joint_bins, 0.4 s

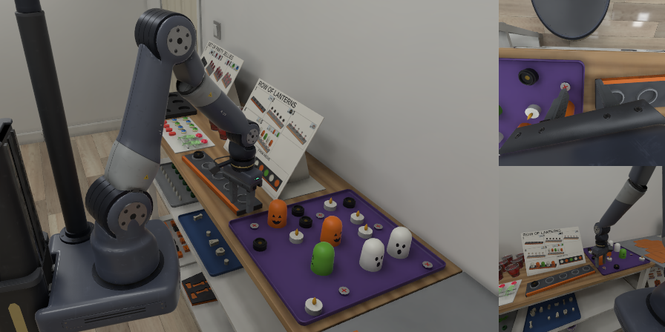R joints -26 28 109 0 43 -2, 379 157 70, 0 0 -100, -47 88 0, 54. Torso joints 518. Base. Camera 108 -792 738, 26 84 -48, 96 -28 2

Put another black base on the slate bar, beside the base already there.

178 127 139 127 119 86 126 128 128 128 128
